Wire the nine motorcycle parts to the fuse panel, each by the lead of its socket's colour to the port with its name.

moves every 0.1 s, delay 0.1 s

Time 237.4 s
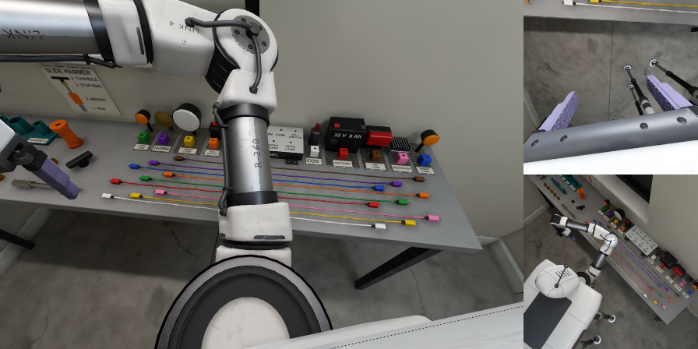C553 R413572286500600499599500517110e491536324 E491553

hold
R500497500
R500491500e500491500
R500483500e500482500
R500476500e500477500
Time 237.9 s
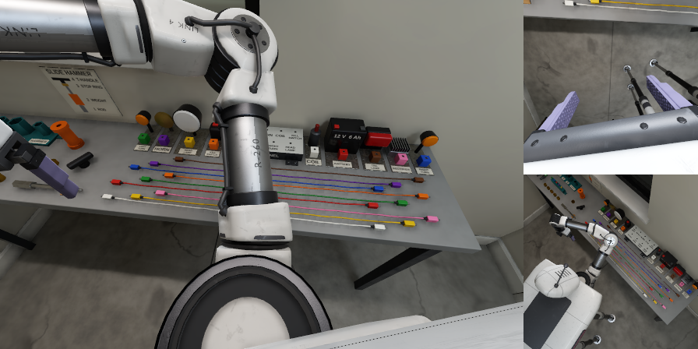C553 R413571286500600499599500517110e491537324 E491553

R500473500e500476499
R500475500e500477499
R500480500e500479500
R500480500e500480500
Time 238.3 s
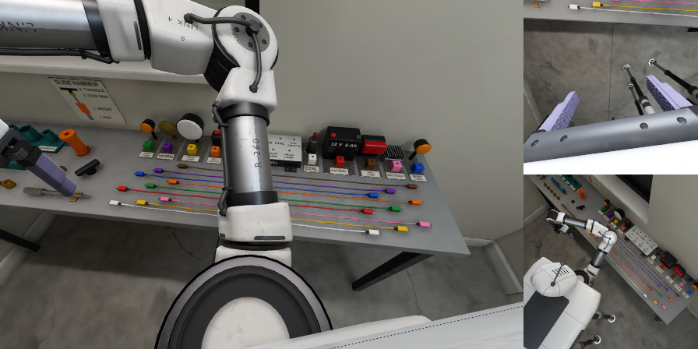C553 R413570286500600500599500516110e491536324 E491553

R500482500e500481501
R500488500e500484502
hold
hold
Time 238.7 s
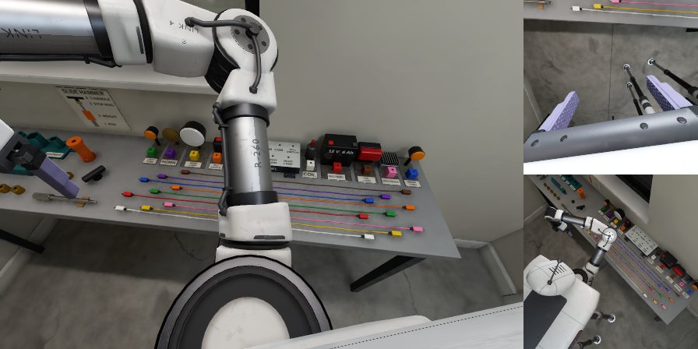C553 R412572286500600500599500517110e491537324 E491553

hold
R500499500
hold
B500502496
B500508484
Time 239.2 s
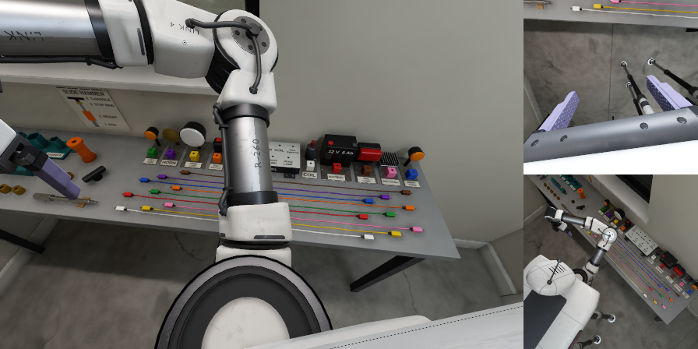C553 R413572286500600499599500517110e491537325 E491553

B501516467
B502524452
B503529442
B503531439
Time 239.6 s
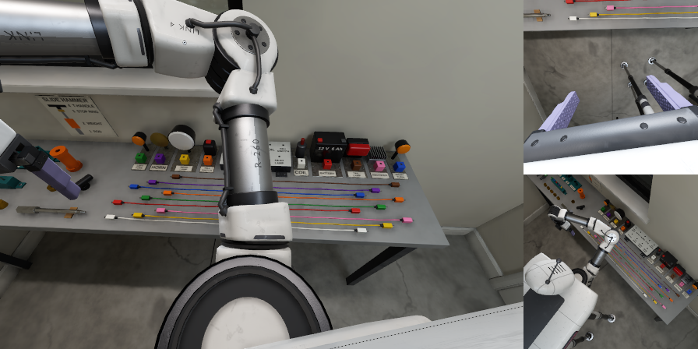C553 R412572286500600500599500517110e491537325 E491553

B503529442
B502523453
B501515468
hold
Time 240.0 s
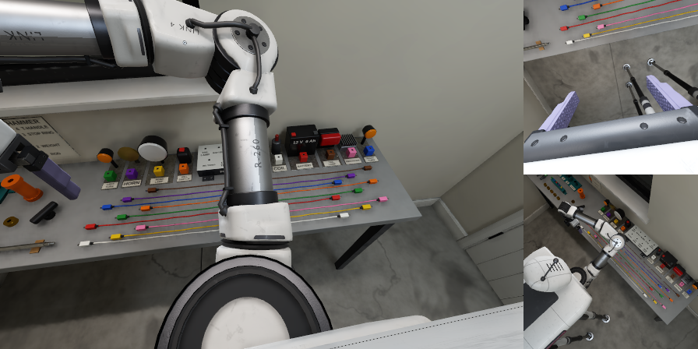C553 R413572286500600499599500517110e492537325 E491553

hold
hold
B500501499 E507502
E523506
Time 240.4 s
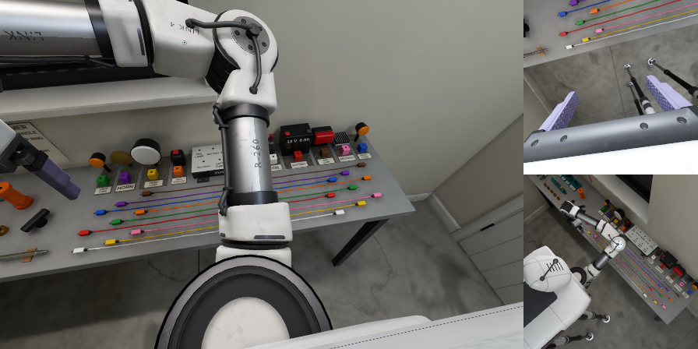C553 R412572286500600499599500517110e491537324 E491553

E538510
E539510
hold
hold
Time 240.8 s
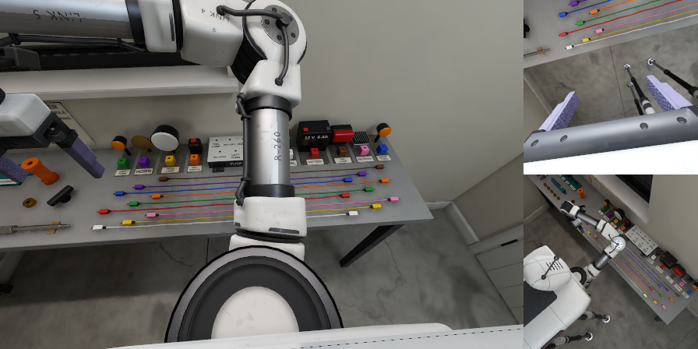C554 R420571297500600499600500505110e503536325 E497554

hold
hold
hold
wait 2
R500513512496507500491
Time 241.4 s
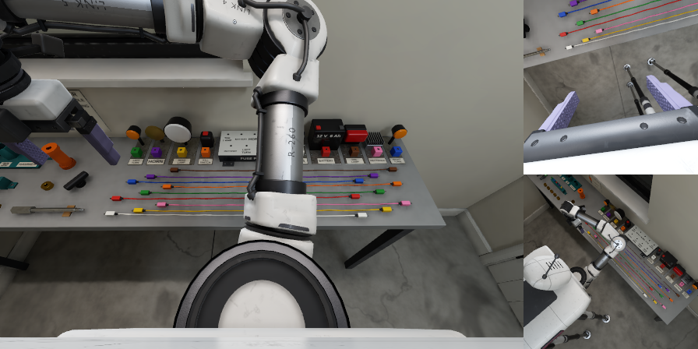C555 R423571300500600499600500500110e508536325 E500555

R499526524492515501479
R499535534489520502500
R499539537488522503466
R499542541487524504500
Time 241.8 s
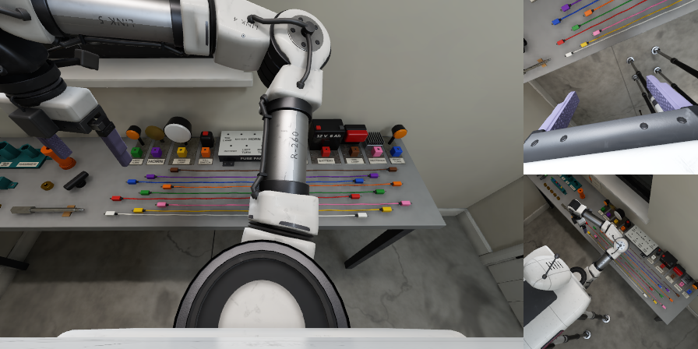C555 R423580309498599490598500482110e512543328 E500555

R499545543487525505467
R499546544488526507500
R499546544489526508482
R499545544489526510500
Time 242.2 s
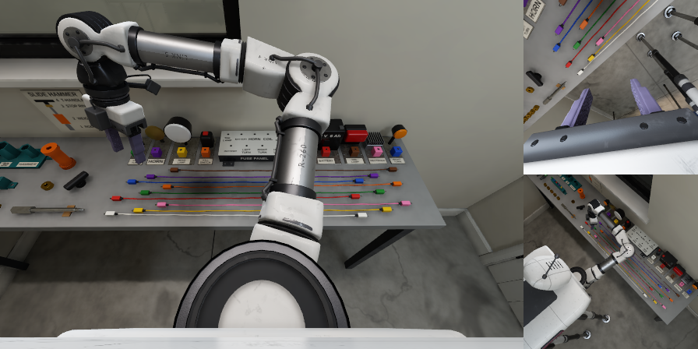C555 R422599327484595474585500448063e521559331 E500555

R499546544490526511487
R500547544491527512500
R501547543492527513490
R504549539493527514500
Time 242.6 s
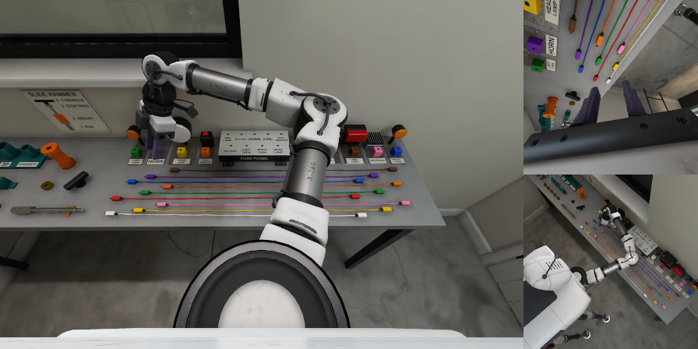C555 R422619345459586470559500419036e530578329 E500555

R507550533494527516500
R510548523496526517500
R513544514497523517500
R513537507498519515500
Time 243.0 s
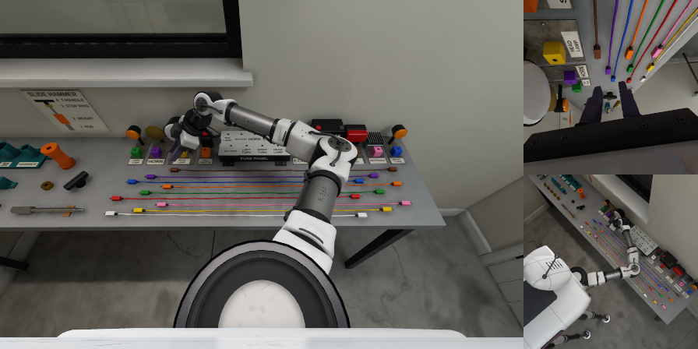C555 R424640359432571484523500403026e542599321 E500555

R512530502499515512497
R507517500500509507500
R502506500
hold
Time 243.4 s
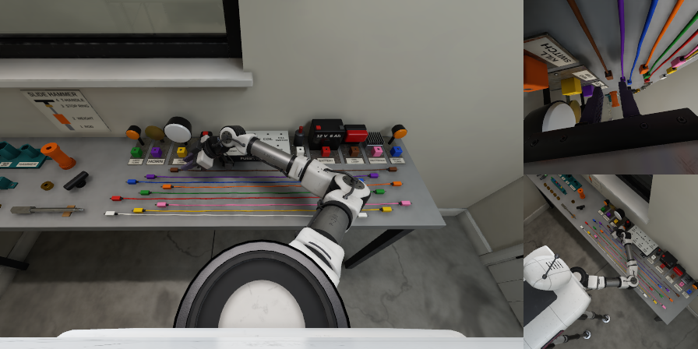C555 R429652361418558499501500400026e550615308 E500555

R500500500500500500500
hold
hold
hold
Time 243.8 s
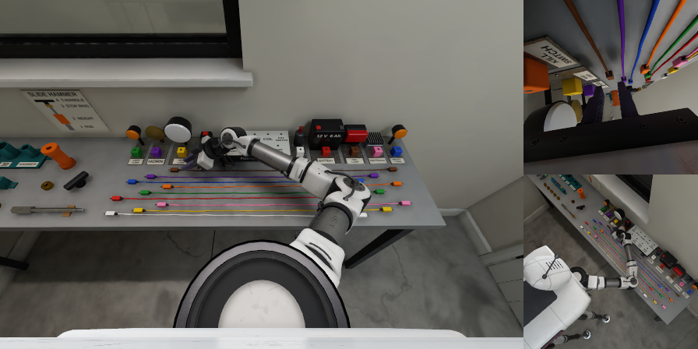C555 R429652361418557500500500400023e550616308 E500555

R487502500
R475505500
R472509500
R477511501
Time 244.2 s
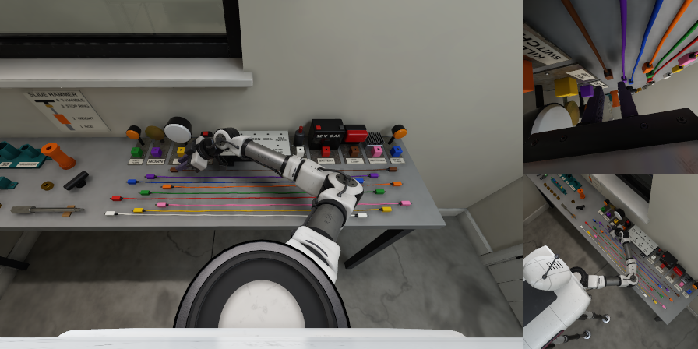C555 R422654361418557499501500400023e547616310 E500555

R484512501
R490512500500500500477
R496508500
R499503500
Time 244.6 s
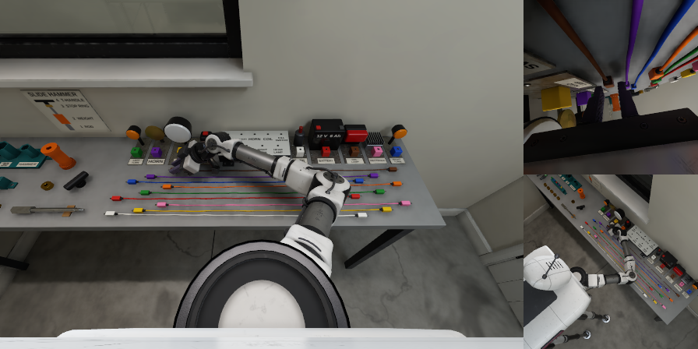C555 R416659361418557499501499400023e541618313 E500555

R500500500
hold
hold
R501498501501500499500
R505486504501498495500
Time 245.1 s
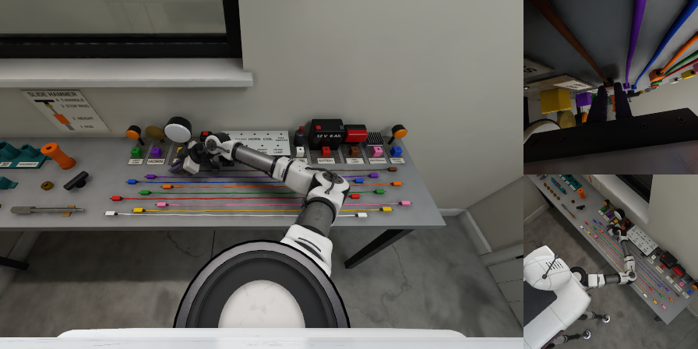C555 R416659361418557499501499400012e541618313 E500555

R510472507500495489500
R516460509500492483500
R520456510502490478500
R524462510503488475500
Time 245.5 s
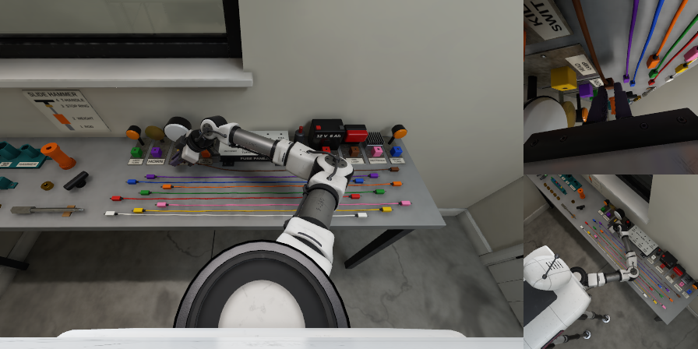C555 R420649364428569495507500400012e540604320 E500555

R527470511504486473500
R528476512506485472500
R528482512508484473500
R528487513509484473500
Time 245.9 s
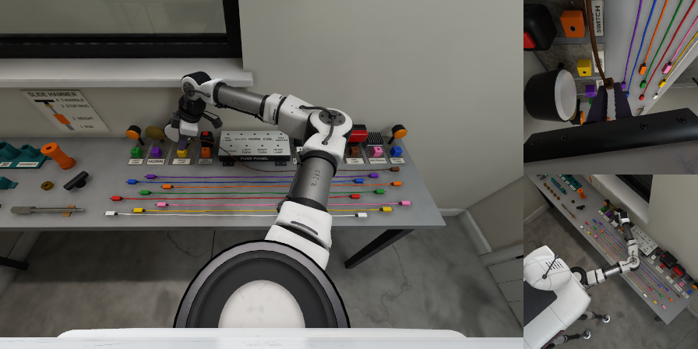C555 R431635369461591489527500404012e533579328 E500555

R529490515511485474500
R529491517513485475500
R530493519514484475500
R530494522515484476500
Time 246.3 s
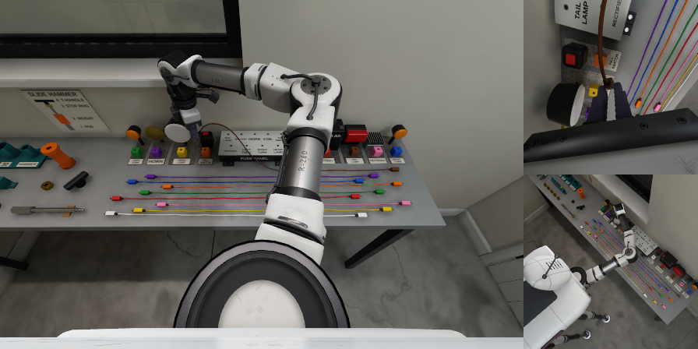C555 R444631375499600500549501413012e524563331 E500555

R530497524516484477500
R530505527517484479500
R529514530517485481500
R522524529513489487500
